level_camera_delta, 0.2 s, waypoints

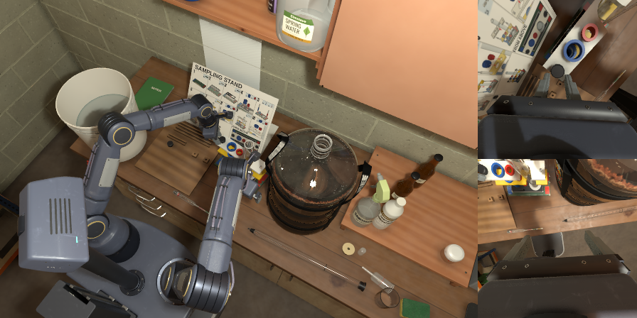R -12 1086 453, 10 98 14, 83 0 -56, 109. L -115 1263 761, 21 98 -2, -6 -1 -100, 30. Base. Camera 1448, -2 89 46, 100 2 0

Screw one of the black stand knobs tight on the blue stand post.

R501500500500499501500 L531500501501500500500 B500500500
